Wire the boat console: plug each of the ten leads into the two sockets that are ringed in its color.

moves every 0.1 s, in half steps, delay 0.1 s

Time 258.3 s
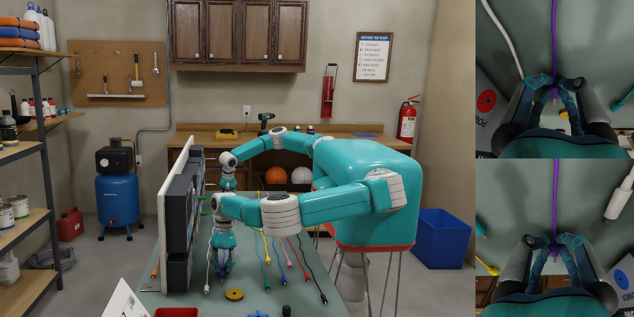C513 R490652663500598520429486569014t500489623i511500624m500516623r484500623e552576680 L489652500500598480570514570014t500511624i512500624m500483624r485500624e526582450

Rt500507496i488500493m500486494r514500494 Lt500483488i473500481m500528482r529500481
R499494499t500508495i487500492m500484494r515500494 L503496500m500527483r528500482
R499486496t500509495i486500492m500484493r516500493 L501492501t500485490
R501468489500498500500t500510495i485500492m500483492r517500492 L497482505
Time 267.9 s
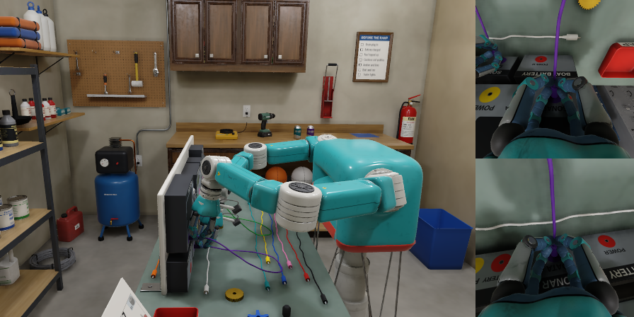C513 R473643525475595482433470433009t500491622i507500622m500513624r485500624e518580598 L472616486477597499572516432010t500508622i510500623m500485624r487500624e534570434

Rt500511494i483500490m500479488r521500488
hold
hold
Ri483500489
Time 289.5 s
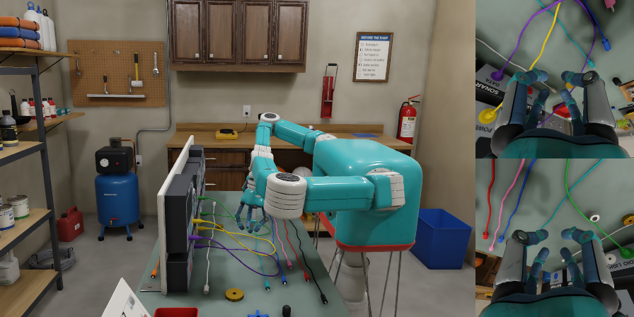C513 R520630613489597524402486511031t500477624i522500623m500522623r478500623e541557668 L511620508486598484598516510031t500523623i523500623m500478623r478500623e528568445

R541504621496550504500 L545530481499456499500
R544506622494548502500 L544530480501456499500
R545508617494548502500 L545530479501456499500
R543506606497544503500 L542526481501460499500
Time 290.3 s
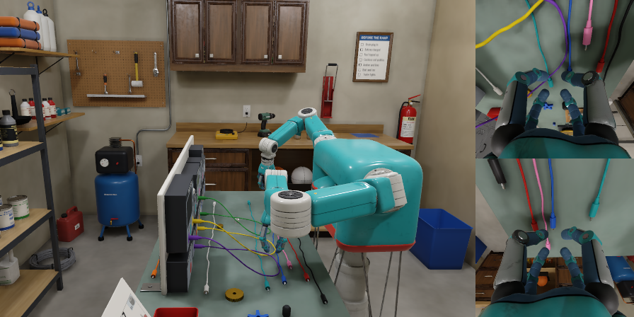C513 R537633659500598520430486570031t500477624i522500623m500522623r478500623e590552689 L529632501498598480576515563031t500523623i523500623m500478623r478500623e531577439

R504498504500502500500
R501498499
hold
R500496500 L500496500
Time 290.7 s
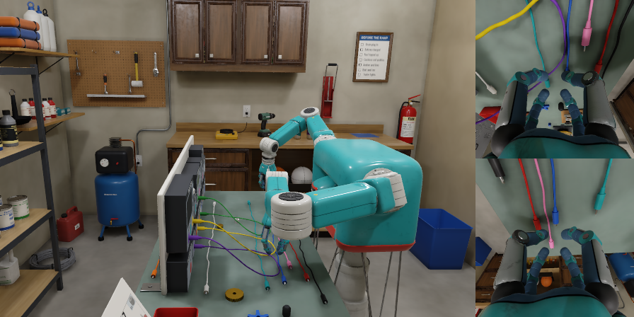C513 R538633661501598520433486573031t500477624i522500623m500522623r478500623e592552689 L530633500499598480574515566031t500523623i523500623m500478623r478500623e531577439

R500486500e497490500 L500486500e501494499
R500470500e499470499 L501470501e503486500
R501458499e499456499 L503456500e503476500
R503454500e499454499 L501452499e504472499
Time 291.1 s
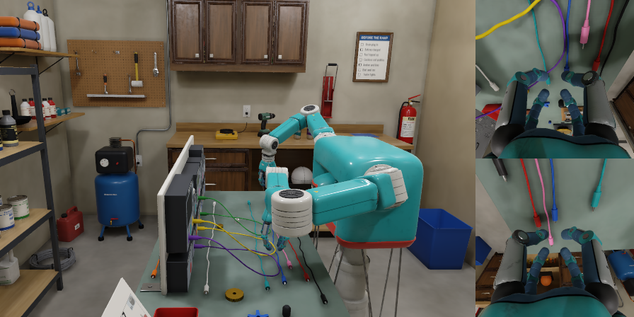C513 R538629661501598520433486573031t500477624i522500623m500522623r478500623e592549689 L530629500499598480574515566031t500523623i523500623m500478623r478500623e531576439

R500456500e499454499 L500456500e504474499
R500466500e497462500 L500466500e503482500
R501482499e497480500 L501482501e500498500
hold
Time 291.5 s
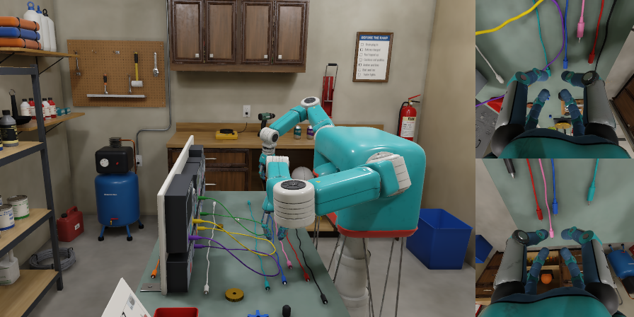C513 R538621661501598520433486573031t500477624i522500623m500522623r478500623e592539689 L529621500499598480574515566031t500523623i523500623m500478623r478500623e532570439

hold
hold
hold
hold
R501498501 B496500508
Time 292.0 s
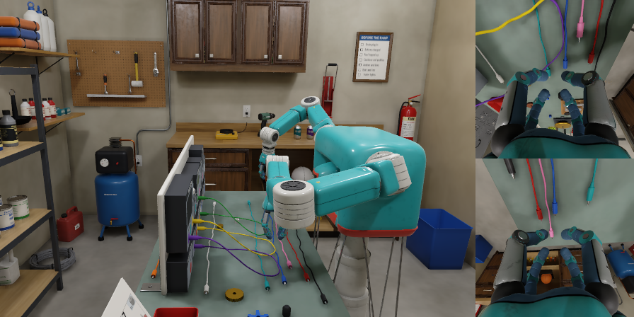C513 R538621661501598520433486572031t500477624i522500623m500522623r478500623e591539689 L530621500499598480574515566031t500523623i523500623m500478623r478500623e532571439

L501498499 B488500522
R504496499 B482500533
B483502530
B489503519
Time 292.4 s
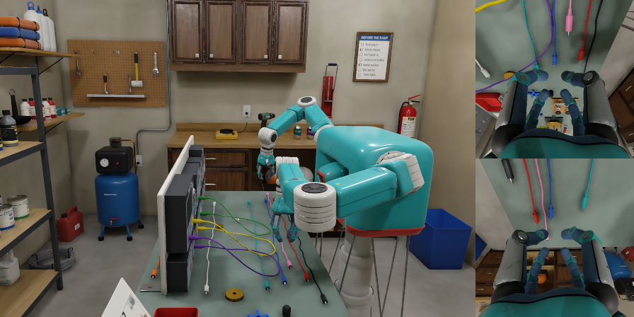C513 R536620657499598520428486568031t500477624i522500623m500522623r478500623e587539689 L539620496500598480569515571031t500523623i522500623m500478623r478500623e544571436

R496500501
hold
hold
hold
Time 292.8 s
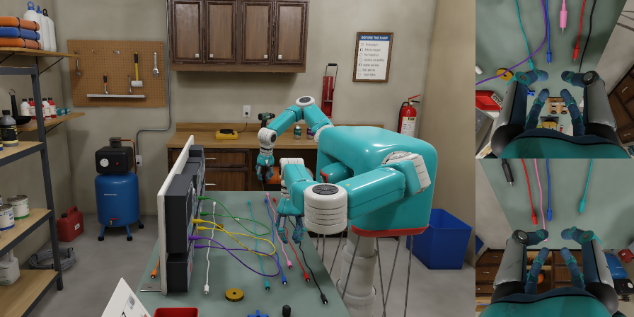C513 R534621656499598520426486566031t500477624i522500623m500522623r478500623e586539688 L541621494501598480568514572031t500523623i522500623m500478623r478500623e550571434

hold
hold
hold
hold
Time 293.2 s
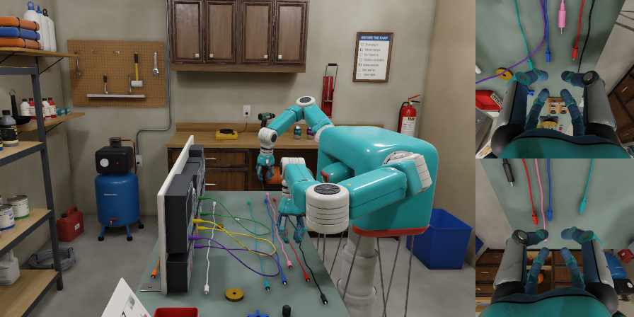C513 R534621656499598520426486566031t500477624i522500623m500522623r478500623e585539688 L541621494501598480567515572031t500523623i522500623m500478623r478500623e550571434

hold
R507504505 L507504499 B500500500
R511512509 L511512498e502494496
R520524517 L523524496e503490492
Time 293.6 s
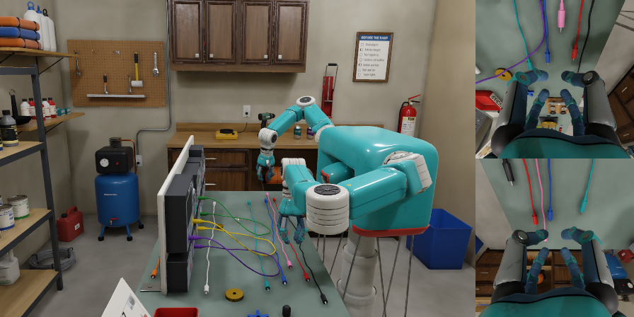C513 R535622656499598520426486566031t500477624i522500623m500522623r478500623e586538688 L542622494501598480567514572031t500523623i522500623m500478623r478500623e550571434

R531536526 L533534492e508506491
R541546531 L542544490e512528487
R545550532 L545550490e513538488
R541546528 L542546490e513534488
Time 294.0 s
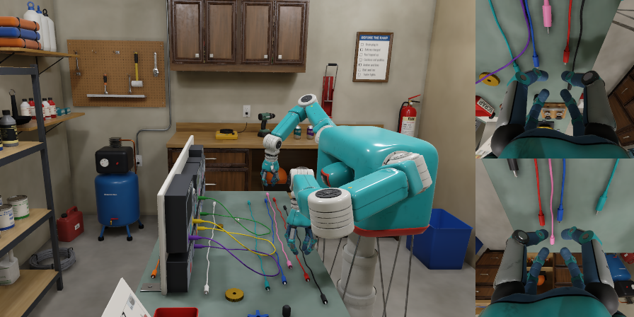C513 R542631662499598520426486566031t500477624i522500623m500522623r478500623e589536688 L550631492501598480567515572031t500523623i522500623m500478623r478500623e552573432

R537540526 L536540492
R526528517 L524528494
R516516509 L516516497
R507506505
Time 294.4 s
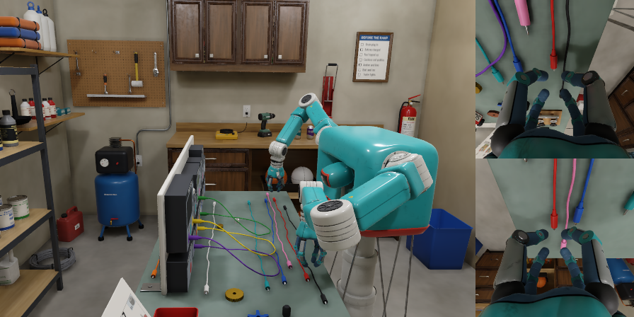C513 R549639666499598519426486566031t500477624i522500623m500522623r478500623e591535688 L557639491501598480567515572031t500523623i522500623m500478623r478500623e554579430

R503500503 L503500500
hold
hold
hold
